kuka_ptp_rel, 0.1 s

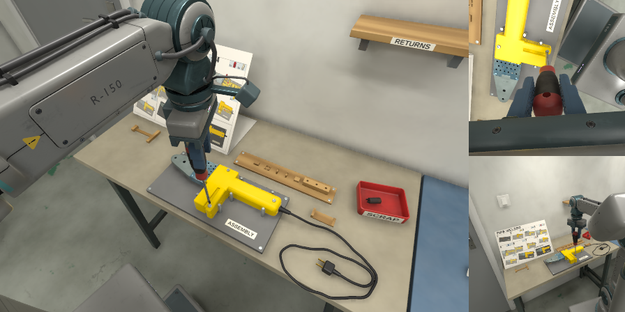R joints 12 -9 20 96 3 94 -113, 379 69 226, 0 0 -100, -85 -52 1, 31. Torso joints 253. Camera 192 -193 567, 49 46 -74, 67 -74 -3

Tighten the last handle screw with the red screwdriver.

PTP_REL {A1 0.15, A2 -0.16, A3 0.10, A4 0.61, A5 0.06, A6 -0.46, A7 1.36}
GRIP(21.6)
